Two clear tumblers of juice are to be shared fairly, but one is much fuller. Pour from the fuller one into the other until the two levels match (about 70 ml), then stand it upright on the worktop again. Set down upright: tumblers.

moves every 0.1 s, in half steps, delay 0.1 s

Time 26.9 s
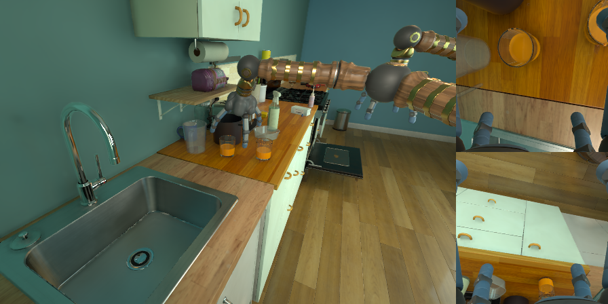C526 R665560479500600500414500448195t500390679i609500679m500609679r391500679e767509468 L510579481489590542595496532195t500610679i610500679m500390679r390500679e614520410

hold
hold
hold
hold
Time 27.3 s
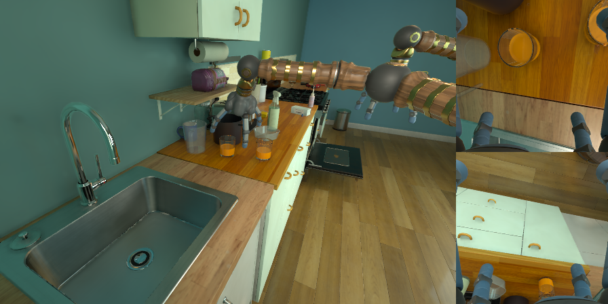C526 R665560479500600500414500448195t500390679i609500679m500609679r391500679e767509468 L510579481489590542595496532195t500610679i610500679m500390679r390500679e614520410

hold
hold
hold
hold
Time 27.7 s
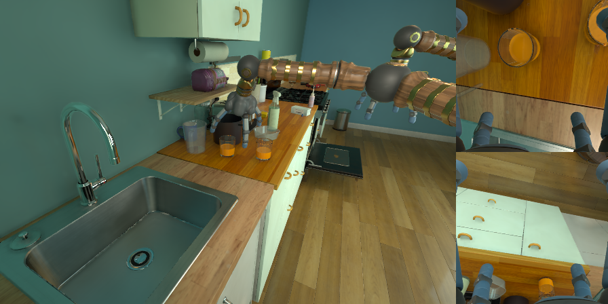C526 R665560479500600500414500448195t500390679i609500679m500609679r391500679e767509468 L510579481489590542595496532195t500610679i610500679m500390679r390500679e614520410

hold
hold
hold
hold
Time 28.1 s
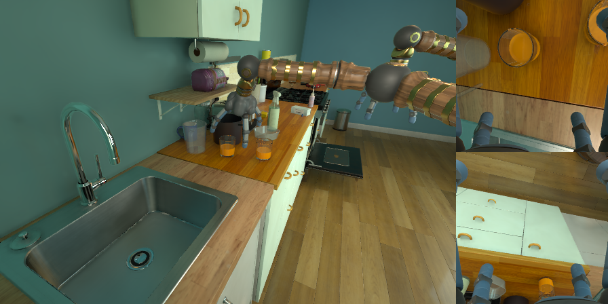C526 R665560479500600500414500448195t500390679i609500679m500609679r391500679e767509468 L510579481489590542595496532195t500610679i610500679m500390679r390500679e614520410

hold
hold
hold
hold
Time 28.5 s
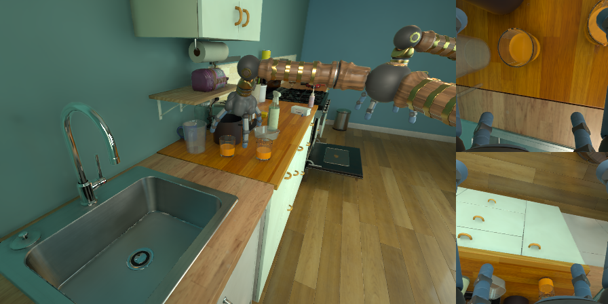C526 R665560479500600500414500448195t500390679i609500679m500609679r391500679e767509468 L510579481489590542595496532195t500610679i610500679m500390679r390500679e614520410

hold
hold
hold
hold
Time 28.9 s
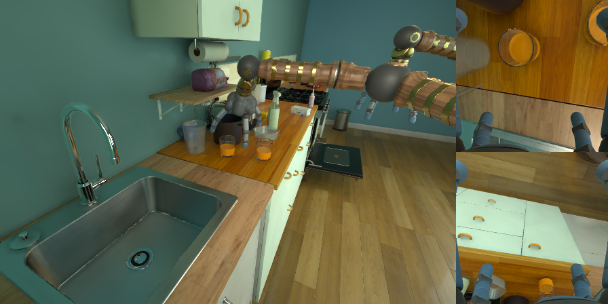C526 R665560479500600500414500448195t500390679i609500679m500609679r391500679e767509468 L510579481489590542595496532195t500610679i610500679m500390679r390500679e614520410

hold
hold
hold
hold
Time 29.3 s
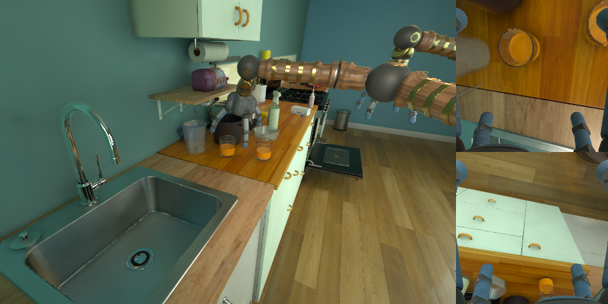C526 R665560479500600500414500448195t500390679i609500679m500609679r391500679e767509468 L510579481489590542595496532195t500610679i610500679m500390679r390500679e614520410

hold
hold
hold
hold
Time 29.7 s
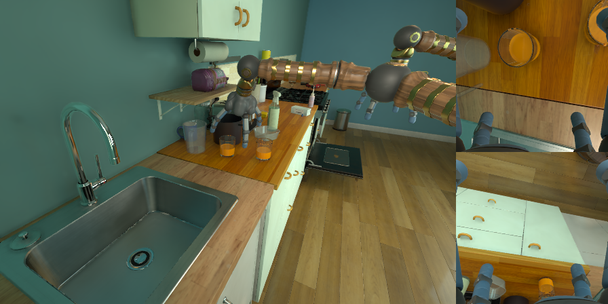C526 R665560479500600500414500448195t500390679i609500679m500609679r391500679e767509468 L510579481489590542595496532195t500610679i610500679m500390679r390500679e614520410

hold
hold
hold
hold
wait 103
done
